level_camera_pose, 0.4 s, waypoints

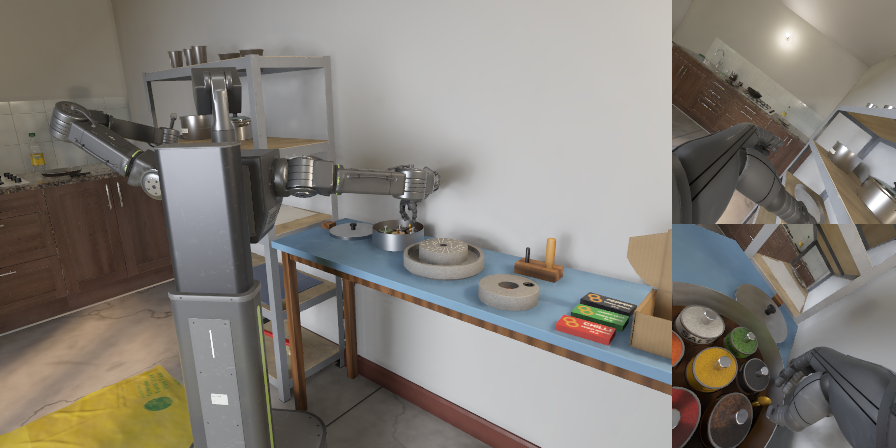R 257 477 1653, 13 98 18, -64 -6 77, 22, tips 13 22 105, 20 56 106, 5 56 105, -9 35 49, -18 34 45. L -625 133 1721, 21 15 97, 97 6 -22, 81, tips 13 10 103, 18 -89 104, 3 -89 105, -11 -90 102, -24 -88 86. Base. Camera 556, -1 28 96, 100 5 0
R564619663513598518436494577022t500500500i500500500m500500500r500500500l500500500 L344533680521515597597506478081t500500500i500500500m500500500r500500500l500500500 B500500500

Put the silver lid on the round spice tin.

R564617663513598518436494577028t500497500i500503500m500504500r500499504l501499503
